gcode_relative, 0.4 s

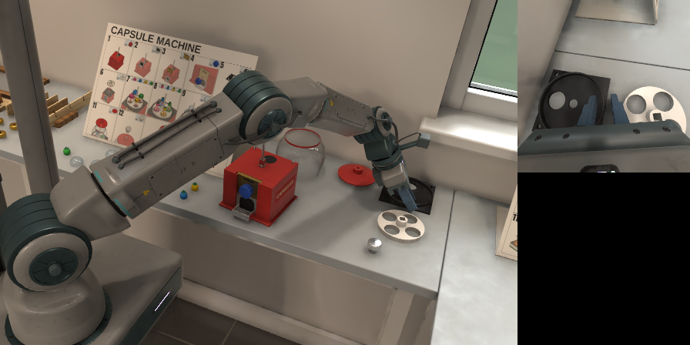R 544 610 21, 55 16 -82, 26 -96 -1, 24. Base. Camera 535 -426 718, -28 78 -56, 92 38 7

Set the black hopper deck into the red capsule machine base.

G91 G1 X-0.1 Y0.3 Z0.3 A0.0 B0.0 C0.0 S0.2
